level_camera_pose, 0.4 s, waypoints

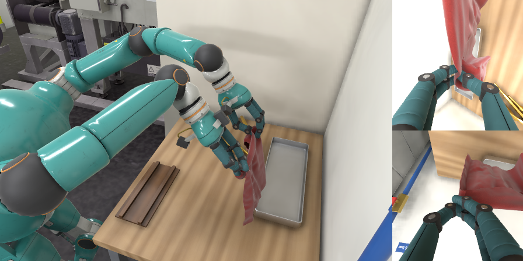R 100 449 463, 62 74 -26, 19 17 97, 0, tips 0 7 141, 12 -2 146, -12 -5 144. L 166 480 635, 57 79 -23, -73 61 30, 0, tips 0 5 145, 12 -4 147, -12 -4 146. Base. Camera 1583, 1 60 80, 100 -1 0
R525612366562574474519517597000t500500500i500500500m500500500 L542620409557579477427561530000t500500500i500500500m500500500 B500500500

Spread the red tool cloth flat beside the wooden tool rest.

Rt500512492i500483490m500488493 Lt500476486i500519490m500519490
